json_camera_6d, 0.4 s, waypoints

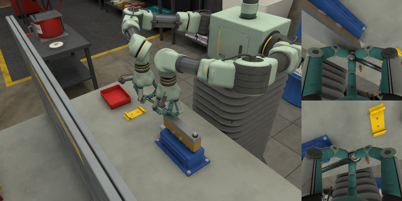R -23 -5 1039, 7 79 60, 28 -60 75, 18, tips 0 -17 131, 14 6 131, -16 11 132. L 74 52 950, 7 79 61, -98 18 -12, 16, tips 0 16 131, 15 -7 132, -14 -7 132. Base. Camera 777, -7 -79 -60
{"right": {"position": [-0.023, -0.005, 1.039], "rotation": [-0.958, -0.120, 0.262, 0.280, -0.596, 0.752], "gripper": 0.018, "thumb": [0.000, -0.017, 0.131], "index": [0.014, 0.006, 0.131], "middle": [-0.016, 0.011, 0.132]}, "left": {"position": [0.074, 0.052, 0.950], "rotation": [0.206, 0.585, -0.785, -0.976, 0.181, -0.121], "gripper": 0.016, "thumb": [0.000, 0.016, 0.131], "index": [0.015, -0.007, 0.132], "middle": [-0.014, -0.007, 0.132]}, "base": [0.000, 0.000, 0.000]}

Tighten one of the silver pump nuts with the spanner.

{"right": {"position": [0.033, -0.029, 1.062], "rotation": [-0.724, -0.377, 0.577, 0.687, -0.475, 0.550], "gripper": 0.003, "thumb": [0.000, -0.013, 0.129], "index": [0.008, 0.010, 0.129], "middle": [-0.008, 0.000, 0.125]}, "left": {"position": [0.073, 0.052, 0.951], "rotation": [-0.256, 0.604, -0.755, -0.964, -0.098, 0.248], "gripper": 0.002, "thumb": [0.000, 0.011, 0.128], "index": [0.006, -0.002, 0.127], "middle": [-0.007, -0.002, 0.127]}, "base": [0.000, 0.000, 0.000]}
